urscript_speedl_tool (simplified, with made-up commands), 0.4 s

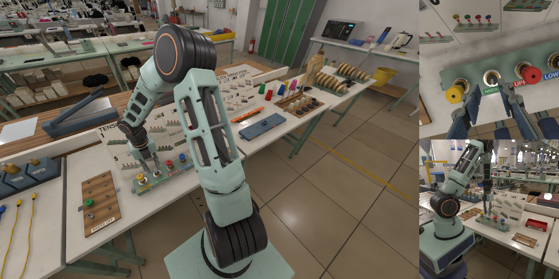R -280 614 411, -1 100 1, 83 0 56, 34. Base. Camera 725, 0 71 70, 100 0 0

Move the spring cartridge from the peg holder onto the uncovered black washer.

speedl(in_tool([-0.018, -0.196, -0.075, 0.00, 0.01, 0.00]), a=5)
rq_move(203)
set_base([0.000, 0.000, 0.000])
